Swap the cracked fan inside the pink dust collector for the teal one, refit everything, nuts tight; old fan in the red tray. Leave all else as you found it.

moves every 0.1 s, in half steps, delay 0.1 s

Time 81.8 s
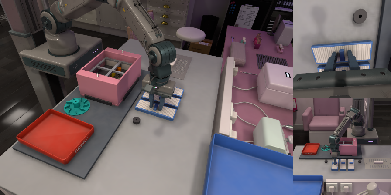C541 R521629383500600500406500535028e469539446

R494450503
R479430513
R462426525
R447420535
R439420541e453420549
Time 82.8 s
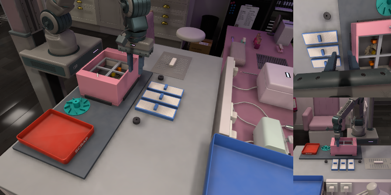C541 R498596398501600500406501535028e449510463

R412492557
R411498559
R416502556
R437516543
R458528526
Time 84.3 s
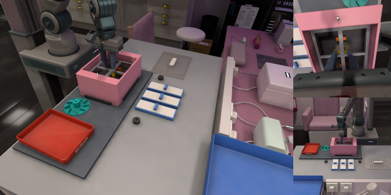C541 R473605414500600500406500535028e429497473

R500530500
R500524500500498500500
R500520500e517506497
R499512499
hold
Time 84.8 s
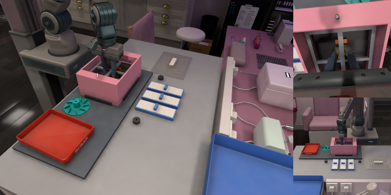C541 R473612414500600500406500534028e433499472

R500500500
R500500500500500500472
hold
hold
hold
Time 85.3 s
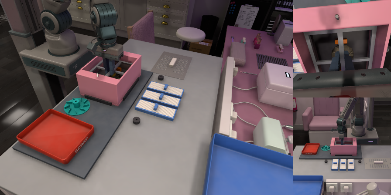C541 R473612414500600500406500534011e434499472

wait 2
R500476500
R500450500
R500430500
R501426501
R506436514
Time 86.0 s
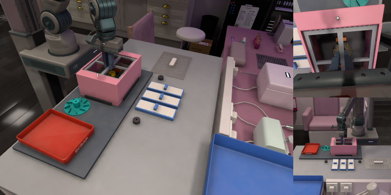C541 R473601414500600500406500534011e427496475

R514452532
R527474562
R537490585
R544500602
R545500606
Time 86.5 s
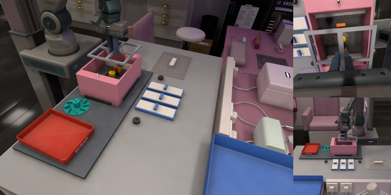C541 R478593426500600500406500534011e421494480

R545502606
R545500606
R545502606
R542506601
R534522580
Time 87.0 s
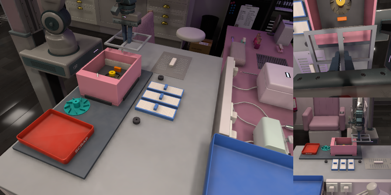C541 R489593454500600500406500534011e419493485

R527544562
R521572548e550514520
R518594545
R518604545
R518604539
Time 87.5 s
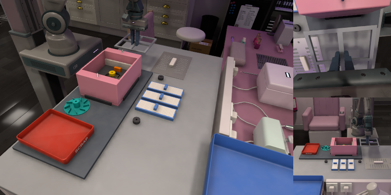C541 R496607471500600500406500534011e429496490

R512596528
R506586517
R502560507
R500536503
R500514500
